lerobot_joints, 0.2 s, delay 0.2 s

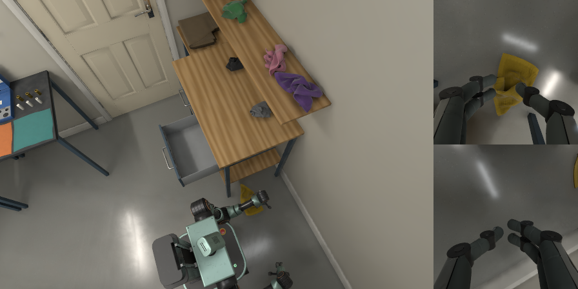R joints -1 18 121 33 -109 -55, 412 -241 256, 13 23 -97, 32 91 26, 5, tips 0 -12 145, 12 11 146, -12 10 146. L joints 15 -6 97 -7 -108 18, 501 205 217, 6 1 -100, -95 -32 -6, 28, tips 0 23 146, 12 -22 147, -12 -22 147. Torso joints 113. Base. Camera 138 -121 2148, 10 43 -90, 93 -36 -6
{"right_j1.pos": -0.9, "right_j2.pos": 17.8, "right_j3.pos": 121.3, "right_j4.pos": 32.5, "right_j5.pos": -108.5, "right_j6.pos": -54.9, "right_grip.pos": 4, "right_thumb_x.pos": 0.0, "right_thumb_y.pos": -12.0, "right_thumb_z.pos": 145.4, "right_index_x.pos": 11.5, "right_index_y.pos": 10.6, "right_index_z.pos": 146.4, "right_middle_x.pos": -11.5, "right_middle_y.pos": 10.1, "right_middle_z.pos": 146.1, "left_j1.pos": 14.9, "left_j2.pos": -6.4, "left_j3.pos": 96.9, "left_j4.pos": -7.2, "left_j5.pos": -108.0, "left_j6.pos": 17.7, "left_grip.pos": 22, "left_thumb_x.pos": 0.0, "left_thumb_y.pos": 23.0, "left_thumb_z.pos": 145.6, "left_index_x.pos": 11.5, "left_index_y.pos": -21.6, "left_index_z.pos": 146.5, "left_middle_x.pos": -11.5, "left_middle_y.pos": -21.8, "left_middle_z.pos": 146.6, "t1.pos": 112.9, "forward.pos": 0.0, "left.pos": 0.0, "turn_left.pos": 0.0}

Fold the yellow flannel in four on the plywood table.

{"right_j1.pos": -0.9, "right_j2.pos": 17.9, "right_j3.pos": 121.5, "right_j4.pos": 32.7, "right_j5.pos": -108.7, "right_j6.pos": -54.8, "right_grip.pos": 4, "right_thumb_x.pos": 0.0, "right_thumb_y.pos": -11.9, "right_thumb_z.pos": 145.0, "right_index_x.pos": 11.5, "right_index_y.pos": 10.9, "right_index_z.pos": 146.3, "right_middle_x.pos": -11.5, "right_middle_y.pos": 9.4, "right_middle_z.pos": 146.3, "left_j1.pos": 14.8, "left_j2.pos": -6.3, "left_j3.pos": 95.9, "left_j4.pos": -7.3, "left_j5.pos": -106.9, "left_j6.pos": 23.7, "left_grip.pos": 22, "left_thumb_x.pos": 0.0, "left_thumb_y.pos": 23.2, "left_thumb_z.pos": 145.3, "left_index_x.pos": 11.5, "left_index_y.pos": -22.0, "left_index_z.pos": 146.6, "left_middle_x.pos": -11.5, "left_middle_y.pos": -22.1, "left_middle_z.pos": 146.8, "t1.pos": 112.4, "forward.pos": -0.1, "left.pos": 0.0, "turn_left.pos": 0.0}
